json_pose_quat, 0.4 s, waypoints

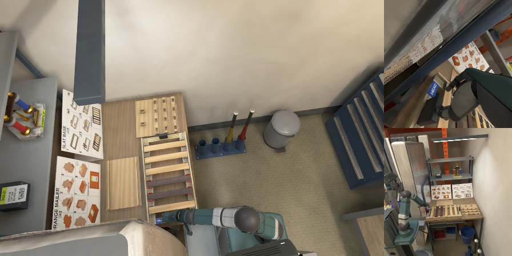R 207 502 108, 17 11 -98, 13 98 13, 24, tips 14 21 123, 15 76 125, 6 43 75. Base. Camera 54 342 1640, 40 -3 -91, -15 -99 -3
{"arm": {"position": [0.207, 0.502, 0.108], "rotation": [0.080, 0.071, 0.992, 0.061], "gripper": 0.024, "thumb": [0.014, 0.021, 0.123], "index": [0.015, 0.076, 0.125], "middle": [0.006, 0.043, 0.075]}, "base": [0.000, 0.000, 0.000]}

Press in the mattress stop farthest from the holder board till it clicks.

{"arm": {"position": [0.208, 0.505, 0.122], "rotation": [0.080, 0.070, 0.992, 0.068], "gripper": 0.030, "thumb": [0.016, 0.015, 0.125], "index": [0.015, 0.077, 0.125]}, "base": [0.000, 0.000, -0.001]}
